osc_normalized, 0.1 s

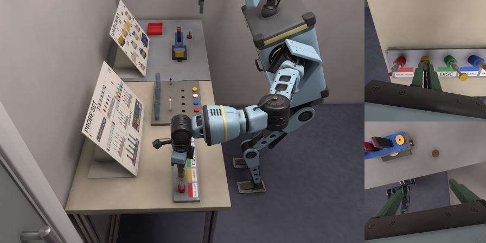R 380 -441 218, 0 0 -100, 0 -100 0, 110. L 510 591 52, 0 0 -100, -24 -97 0, 11. Base. Camera 516 1237 935, -1 -71 -70, -100 2 0

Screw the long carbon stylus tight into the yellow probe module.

[0.000, 0.000, 0.000, 0.000, 0.000, 0.000, -1.00, 0.000, 0.000, 0.000, 0.001, 0.002, -0.291, 1.00, 0.000, 0.000, 0.000]
